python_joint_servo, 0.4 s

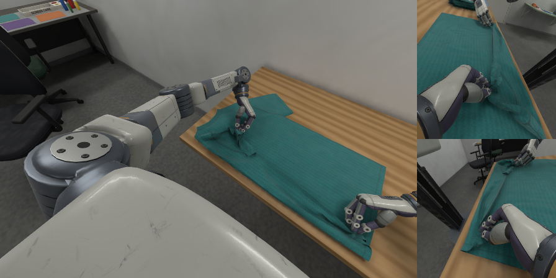R joints 46 45 -50 75 110 -105 -43, 425 -255 33, -71 1 -71, 8 100 -6, 0, tips 14 37 125, 22 49 125, 6 51 125, -12 48 122, -28 49 109. L joints 62 27 -61 43 108 -107 -47, 521 218 35, -74 1 -67, -13 98 16, 0, tips 17 -47 123, 19 -62 125, 5 -45 125, -12 -49 122, -27 -51 109. Torso joints 659. Base. Head 39 54. Camera 106 46 561, 46 37 -81, 63 -78 0
right.servo_j([0.795, 0.781, -0.865, 1.303, 1.923, -1.831, -0.754])
right.gripper.move(0.000)
right.move_thumb(0.014, 0.037, 0.125)
right.move_index(0.022, 0.049, 0.125)
right.move_middle(0.006, 0.051, 0.125)
right.move_ring(-0.012, 0.048, 0.122)
right.move_little(-0.028, 0.049, 0.109)
left.servo_j([1.089, 0.479, -1.073, 0.752, 1.879, -1.874, -0.821])
left.gripper.move(0.000)
left.move_thumb(0.017, -0.047, 0.123)
left.move_index(0.019, -0.062, 0.125)
left.move_middle(0.005, -0.045, 0.125)
left.move_ring(-0.012, -0.049, 0.122)
left.move_little(-0.027, -0.051, 0.109)
torso.move(0.659)
base.move(0.000, 0.000, 0.000)
head.move(0.677, 0.947)

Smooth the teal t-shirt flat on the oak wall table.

right.servo_j([0.802, 0.773, -0.867, 1.287, 1.920, -1.836, -0.760])
right.move_thumb(0.020, 0.077, 0.102)
right.move_index(0.018, 0.027, 0.113)
right.move_middle(0.005, 0.041, 0.119)
left.servo_j([1.098, 0.465, -1.076, 0.723, 1.874, -1.878, -0.832])
left.move_thumb(0.021, -0.079, 0.103)
left.move_index(0.020, -0.042, 0.117)
left.move_middle(0.005, -0.037, 0.119)
left.move_little(-0.027, -0.052, 0.109)
